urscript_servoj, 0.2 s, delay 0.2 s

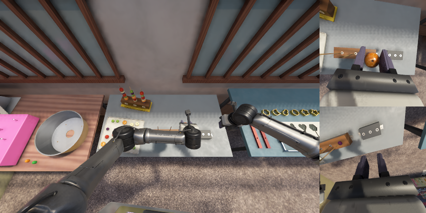R joints 69 66 -94 111 73 -72 48, 436 -355 318, 0 0 -100, 0 -100 0, 24. L joints 42 -2 -82 95 3 -99 -97, 426 -134 300, 63 1 -78, 1 -100 0, 37. Torso joints 552. Base. Head 6 64. Camera 221 6 940, 43 4 -90, 10 -99 0
servoj([1.2052, 1.1466, -1.6458, 1.9341, 1.2729, -1.2481, 0.8417]) # right
rq_move(189) # right
servoj([0.7342, -0.0402, -1.4355, 1.6640, 0.0519, -1.7223, -1.6894]) # left
rq_move(155) # left
set_torso([0.552])
set_base([0.000, 0.000, 0.0000])
set_head([0.1009, 1.1221])

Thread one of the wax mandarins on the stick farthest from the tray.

servoj([0.7064, -0.0362, -1.4631, 1.6001, 0.0250, -1.6489, -1.6674]) # left
rq_move(168) # left
set_head([0.1025, 1.1216])
